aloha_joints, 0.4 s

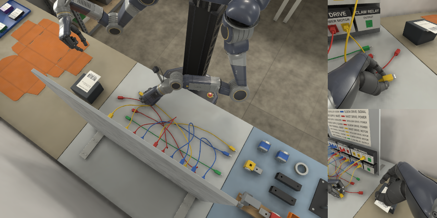R joints 63 47 -12 90 81 -115 -6, 415 -368 271, -1 62 -79, 96 24 17, 12, tips 15 28 124, 15 66 126, 6 44 74, -10 40 66, -22 39 59. L joints 49 29 -108 103 11 -45 74, 387 -84 15, -9 -59 -80, -99 15 1, 5, tips 15 -32 124, 16 -59 126, 7 -44 74, -10 -40 66, -21 -39 60. Torso joints 530. Base. Camera 743 310 1056, -31 -23 -92, -54 84 -3
[0.861, 0.508, -1.887, 1.796, 0.187, -0.783, 1.287, 0.05, 0.015, -0.032, 0.124, 0.016, -0.059, 0.126, 0.007, -0.044, 0.074, -0.010, -0.040, 0.066, -0.021, -0.039, 0.060, 1.092, 0.815, -0.201, 1.567, 1.414, -2.002, -0.113, 0.13, 0.015, 0.028, 0.124, 0.015, 0.066, 0.126, 0.006, 0.044, 0.074, -0.010, 0.040, 0.066, -0.022, 0.039, 0.059, 0.530, 0.000, 0.000, 0.000]

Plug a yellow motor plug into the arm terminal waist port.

[0.857, 0.511, -1.880, 1.801, 0.192, -0.790, 1.286, 0.00, 0.017, -0.052, 0.118, 0.019, -0.040, 0.119, 0.007, -0.044, 0.069, -0.010, -0.040, 0.061, -0.020, -0.040, 0.054, 1.092, 0.815, -0.201, 1.567, 1.414, -2.002, -0.113, 0.12, 0.015, 0.028, 0.125, 0.015, 0.066, 0.126, 0.006, 0.044, 0.074, -0.010, 0.040, 0.066, -0.021, 0.039, 0.059, 0.530, 0.000, 0.000, 0.000]
